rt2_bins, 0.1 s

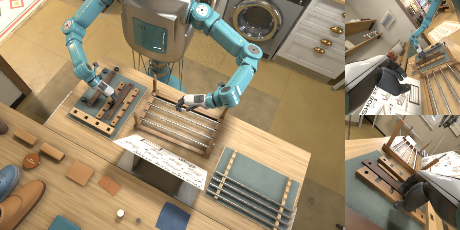R 479 -81 48, 0 0 -100, 10 99 0, 32, tips 15 23 125, 21 70 126, 4 70 126. L 490 340 282, 10 -28 -95, -33 90 -30, 19, tips 15 -30 124, 21 -64 125, 4 -64 125. Base. Camera 993 442 1271, -41 -12 -90, -39 92 5

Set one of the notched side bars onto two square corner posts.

0 128 128 123 128 128 128 169 128 128 128 128 128 128 128 128 128 128 128 128 128 128 128 203 128 128 128 128 128 128 128 128 128 128 128 128
